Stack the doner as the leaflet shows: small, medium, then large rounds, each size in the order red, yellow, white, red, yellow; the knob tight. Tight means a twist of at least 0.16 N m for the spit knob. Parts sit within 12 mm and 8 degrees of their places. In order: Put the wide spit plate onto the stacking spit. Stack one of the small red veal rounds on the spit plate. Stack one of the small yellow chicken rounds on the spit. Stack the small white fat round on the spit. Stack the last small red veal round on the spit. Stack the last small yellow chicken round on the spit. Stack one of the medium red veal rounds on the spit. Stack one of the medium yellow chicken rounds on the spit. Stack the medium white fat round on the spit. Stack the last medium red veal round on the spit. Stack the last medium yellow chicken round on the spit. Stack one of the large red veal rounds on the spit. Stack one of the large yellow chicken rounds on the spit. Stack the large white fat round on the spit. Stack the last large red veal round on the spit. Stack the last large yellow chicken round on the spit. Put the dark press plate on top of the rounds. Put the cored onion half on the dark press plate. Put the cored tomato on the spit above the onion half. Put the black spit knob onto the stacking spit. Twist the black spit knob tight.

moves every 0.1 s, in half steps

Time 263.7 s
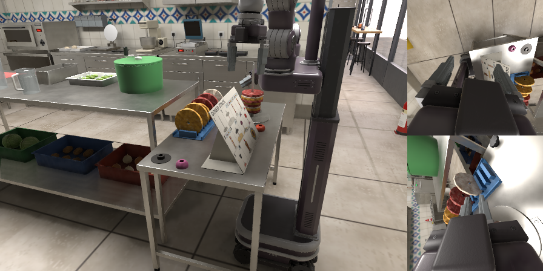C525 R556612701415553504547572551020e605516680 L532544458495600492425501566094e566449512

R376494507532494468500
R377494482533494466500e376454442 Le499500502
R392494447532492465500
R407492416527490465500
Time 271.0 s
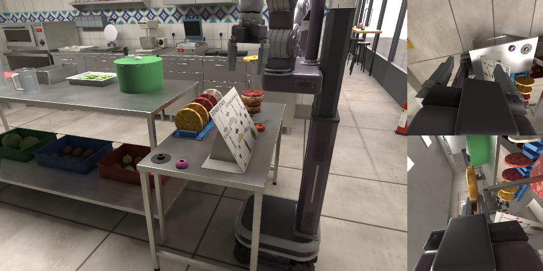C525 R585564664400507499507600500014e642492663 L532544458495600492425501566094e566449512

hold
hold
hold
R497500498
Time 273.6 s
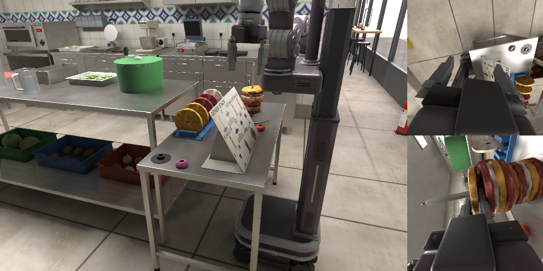C525 R584609664400507499507600500021e646538670 L532544458495600492425501566094e566449512

R523496500
R548492505503500499500
R547476527513494494500
R526462554524488486500
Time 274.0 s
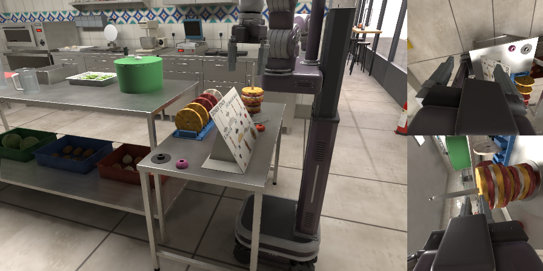C525 R592606668401511497510599507020e650534668 L532544458494600492425501566094e566449512

R481460572534486481500
R438468580539484476500
R410482572540482475500
R396496560539482476500
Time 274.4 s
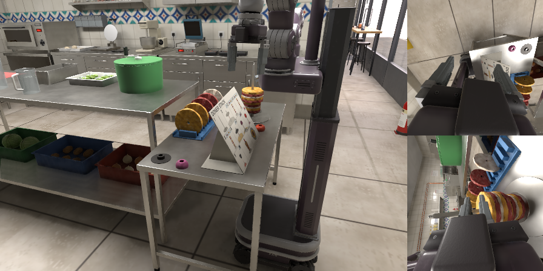C525 R581600683404528490523592532020e633517678 L532544458495600492425501566094e566449512

R388506550541484477500
R387510543541486477500
R385514535539488476500
R383516527540488475500
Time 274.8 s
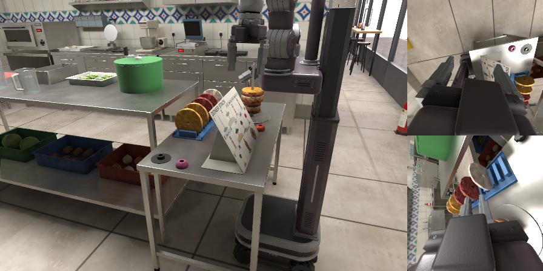C525 R553603694413549490532570564020e607509682 L532544458495600492425501566094e566449512

R381518514541488473500
R383520499541488473500
R390524474542488471500
R403526448542488471500
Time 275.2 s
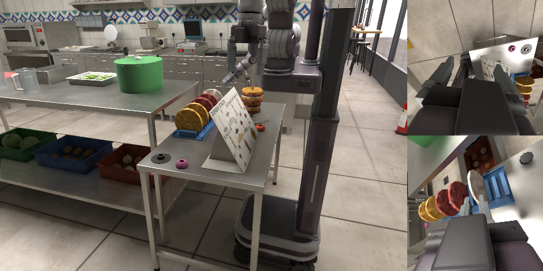C525 R530607693424565498536544582020e581504675 L532544458495600492425501566094e566449512

R424524424538490471500
R447522407532490472500
R468524400530490476500
R482524404526492478500
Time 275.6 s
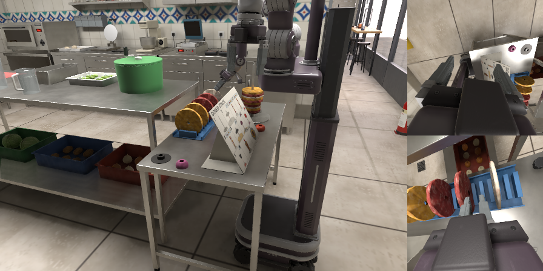C525 R516612675438577511535514593020e562500658 L531544458495600492425501566094e566449512

R491522421521494484500
R496518442516496488500
R500510472
R501502491
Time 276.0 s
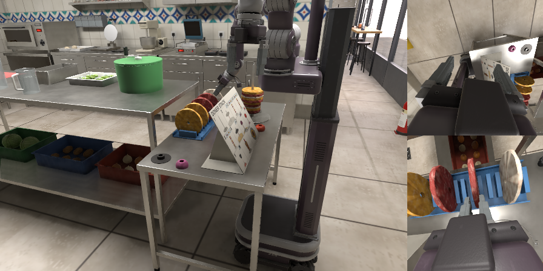C525 R514616661444581519533500594020e554501645 L531544458495600492425501566094e566449512

R502500501500500500500
R502498501
hold
R500500500
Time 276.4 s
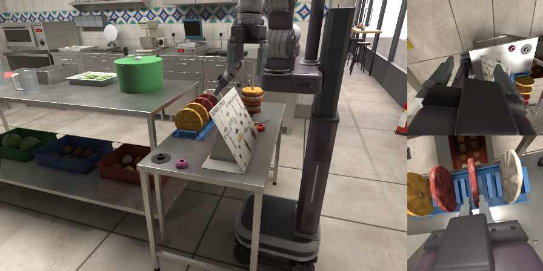C525 R514616661445581519533500594020e554501645 L532544458495600492425501566094e566449512

R493510505
R486518508
R482526508
R482526508
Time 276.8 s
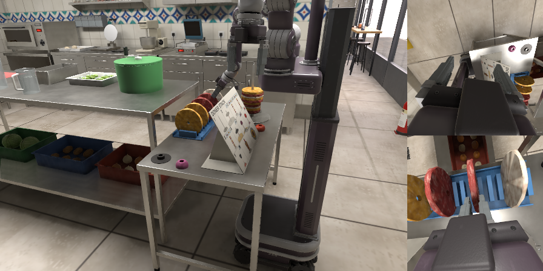C525 R511621663445581519533500595020e552505646 L532544458495600492425501566094e566449512

R485522505
R489516503
R495510501
R499502502500500500480
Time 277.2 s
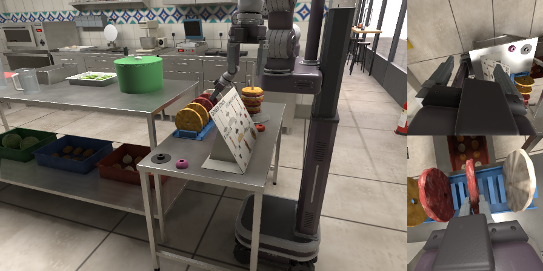C525 R509624664445581519533500595019e550509646 L531544458495600492425501566094e566449512

hold
R500498500
hold
R500492500
R502458501
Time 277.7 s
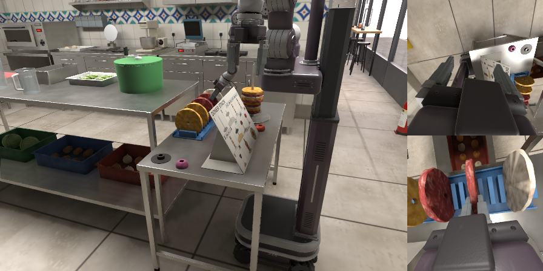C525 R509623664445581519533500595015e550509646 L531544458495600492425501566094e566449512

R504416500501500503500
R520388493503500506500
R536374486505500512500
R551374483504500516500
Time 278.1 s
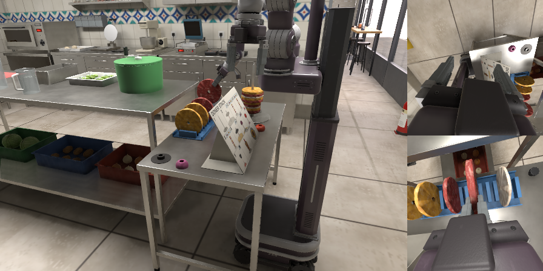C525 R514599662441578521533500594015e559489642 L531544458495600492425501566094e566449512

R561378482504500521500
R571388481498502527500
R577400482486504531500
R576420493470508536500
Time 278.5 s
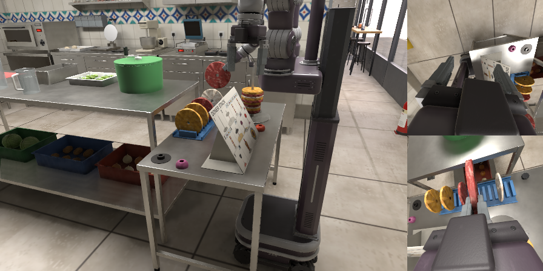C525 R530575658426565518533512593015e579472637 L532544458495600492425501566094e566449512

R572438507456512537500
R575448514447514536500
R580450514442516536500
R587452513438518536500
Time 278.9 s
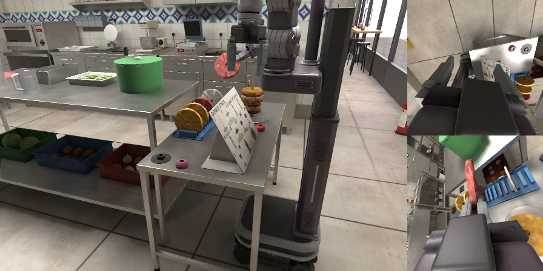C525 R545565660414550504533551579015e597469648 L532544458495600492425501566094e566449512

R591458514439518534500
R597466512439518534500
R602474511436516535500
R608492509434516534500
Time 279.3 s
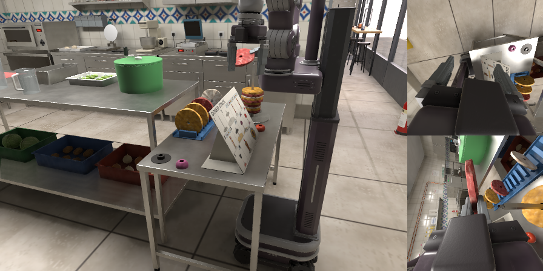C525 R570558662403524496521591536015e621475657 L532544458495600492425501566094e566449512

R605510510436514530500
R584524507448512526500
R560530505459510518500
R530520501478506510500
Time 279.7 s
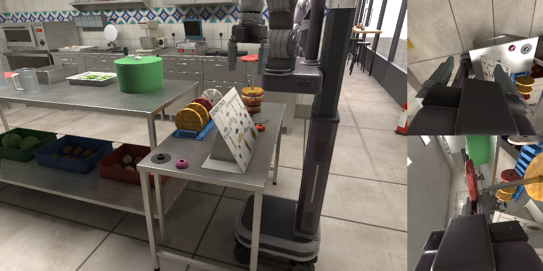C525 R587563664400507499507600501015e642490661 L532544458495600492425501566094e566449512

hold
hold
hold
hold
hold
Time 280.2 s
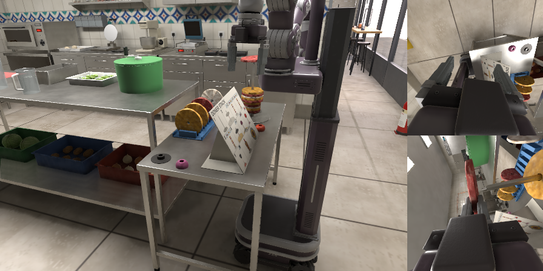C525 R587564664400507499507600500015e643492661 L532544458495600492425501566094e566449512

R498502499
R495510497
R495524497
R497538498
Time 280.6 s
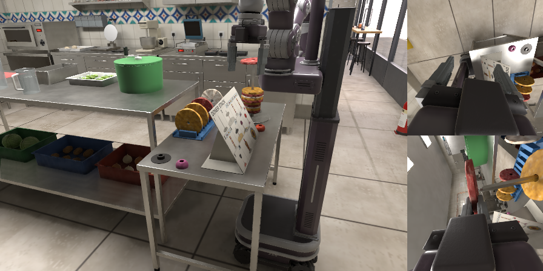C525 R587568663400507499507600500015e644495663 L532544458495600492425501566094e566449512

R498556499
R498572499
R498590499
R497600498
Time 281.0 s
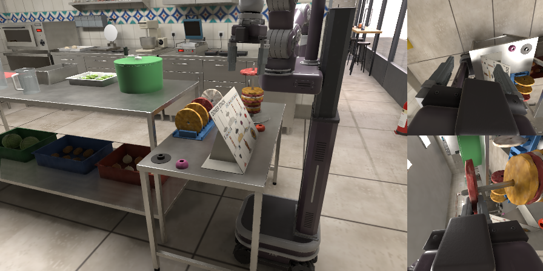C525 R587586664400506499506600500015e647511667 L532544458495600492425501566094e566449512

R497596498
R497588498500500500500
R497564498
R495544497499500497510
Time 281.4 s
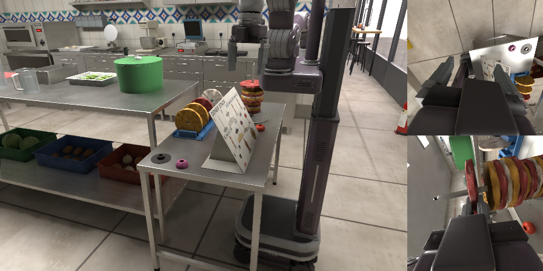C525 R587603664400506499506600500018e649530669 L532543458495600492425501566094e566449512

R496524495499500497505
R498508499500500500500
hold
hold
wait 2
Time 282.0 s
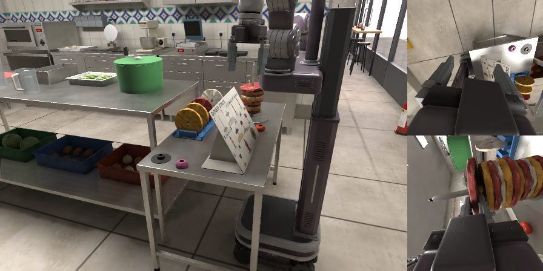C525 R587605663400507499507600500020e648533669 L532544458495600492425501566094e566449512

R526496499
R549490503501500498500
R543468522509496489500
R515442541516492480500
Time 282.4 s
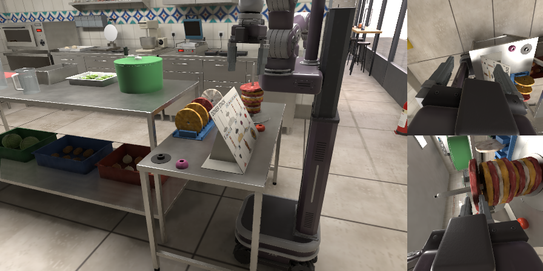C525 R593602665401510498510599502020e652528667 L532544458495600492425501566094e566449512

R467430548523488472500
R422430547527488469500
R398434540527488469500
R391438529527488469500
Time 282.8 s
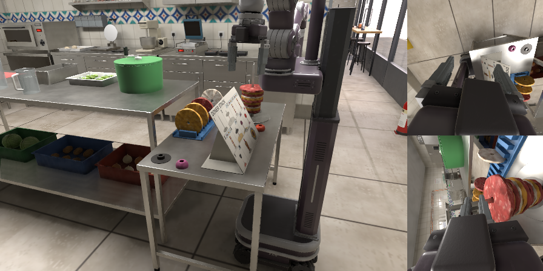C525 R580587676406533493531593522020e632500672 L532544458495600492425501566094e566449512

R386444513529488470500
R383450499531488470500
R381462482531488470500
R383476467530488471500
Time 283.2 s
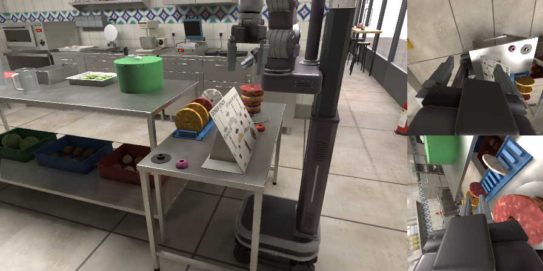C525 R555577676417555495548576544020e603478664 L532544458495600492425501566094e566449512

R386500450529488473500
R395522434528486475500
R408538424526486476500
R417550415524486475500
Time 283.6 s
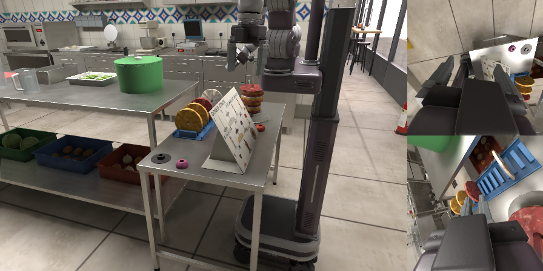C525 R531581663429571501555555563020e580473649 L532544458495600492425501566094e566449512

R423556409522486474500
R430560406521484475500
R432562405519482474500
R432562405518480473500
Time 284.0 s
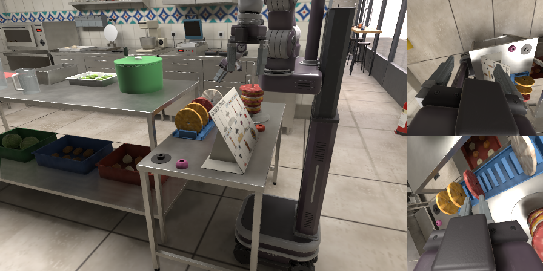C525 R514594644444583506556533576020e561479633 L532544458495600492425501566094e566449512

R432560405514478471500
R433556408510474471500
R444542426507476476500
R460530449505480480500
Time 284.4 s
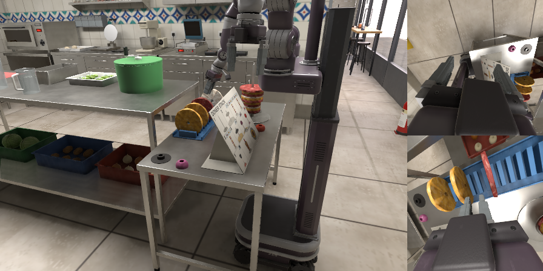C525 R501605626459591505548516586020e547488618 L531544458495600492425501566094e566449512

R467524458501482482500e477530473 Le498500499
R468522459503482483500e474530473
R472518465506484485500e470528471
R474516473512486486500e478528471 Le500500500
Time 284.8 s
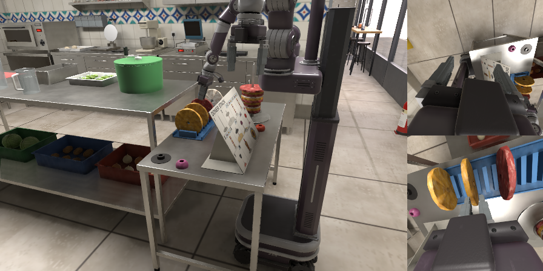C525 R493610618472596504538508592020e541495612 L532544458495600492425501566094e566449512

R481510485511490493500
hold
hold
R503498502500500500500
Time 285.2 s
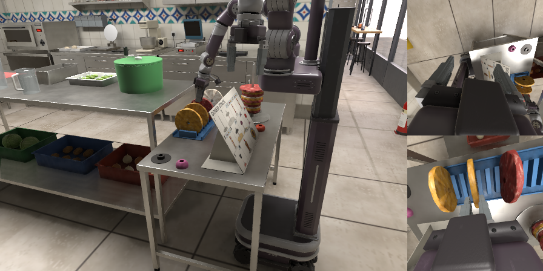C525 R489612615476597508533500594020e540498610 L531544458495600492425501566094e566449512

hold
hold
R500508500
R495520501
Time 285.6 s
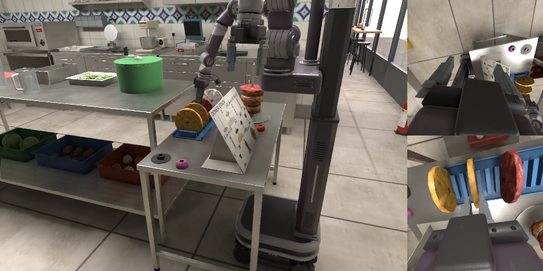C525 R489612615476597508533500594020e540498610 L531544458495600492425501566094e566449512

R492528502
R492532502
R494530503
R496524502
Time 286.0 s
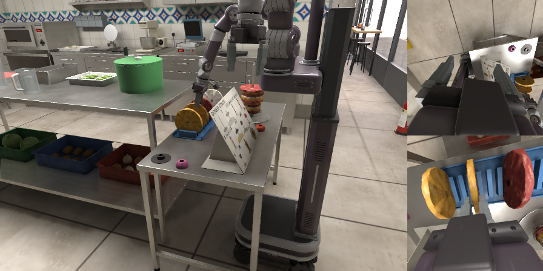C525 R487620615477597508533500594020e537505610 L531544458495600492425501566094e566449512

R498514503
R501506503499498502480
hold
R502500501500500500500
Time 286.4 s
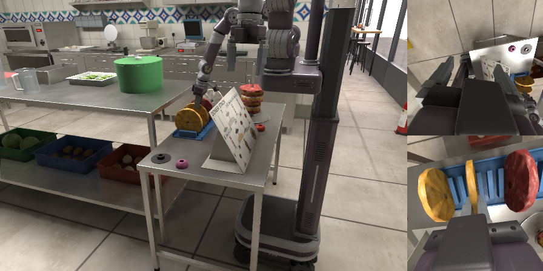C525 R487622615476597508532500595015e536507610 L531544458495600492425501566094e566449512

hold
hold
R502476501
R502438501
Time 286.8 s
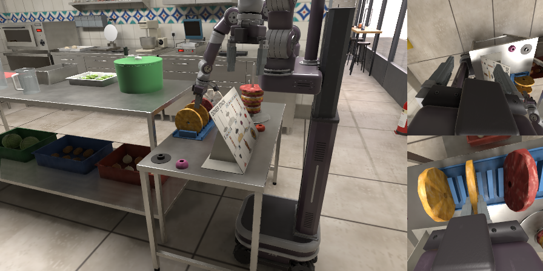C525 R487621615477597508532500595015e537506610 L531544458495600492425501566094e566449512

R503400499
R511376497499500497500
R519366495
R526366492
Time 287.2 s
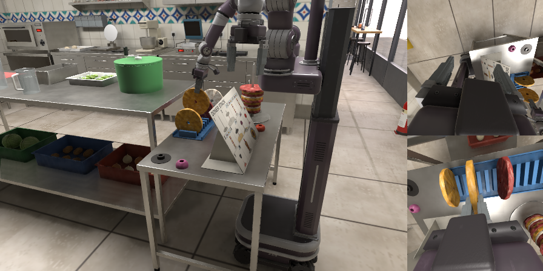C525 R488600615478597507532500595015e545486610 L531544458495600492425501566094e566449512

R538384494498504508500
R550410497491508520500
R560446512486516531500
R563480534487524539500
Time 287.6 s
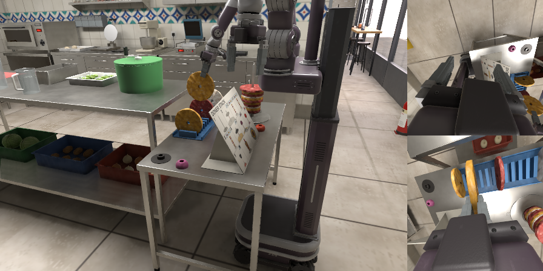C525 R499577614464593504537511592015e563470610 L531544458495600492425501566094e566449512

R566496557485530542500
R571496569480530542500
R576486576475526539500
R578474585470524536500
